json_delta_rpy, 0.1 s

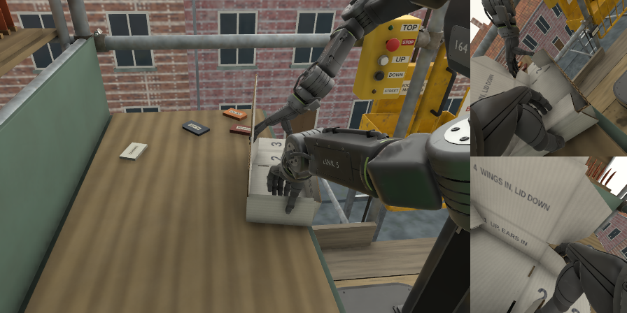R 408 -261 73, 6 25 -97, 97 -22 0, 81, tips 11 -22 97, 18 102 96, 3 101 98, -10 96 99, -24 94 81. L 425 -39 69, 13 8 -99, 6 99 9, 46, tips 12 -8 105, 18 -66 105, 3 -67 104, -11 -64 102, -23 -62 92. Base. Camera 605 507 559, -10 -83 -56, -99 11 1

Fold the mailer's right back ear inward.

{"left": {"position": {"x": 0.5, "y": -1.4, "z": 4.0}, "rotation": {"roll": -0.5, "pitch": -0.1, "yaw": -0.1}, "grip": 0.38}}
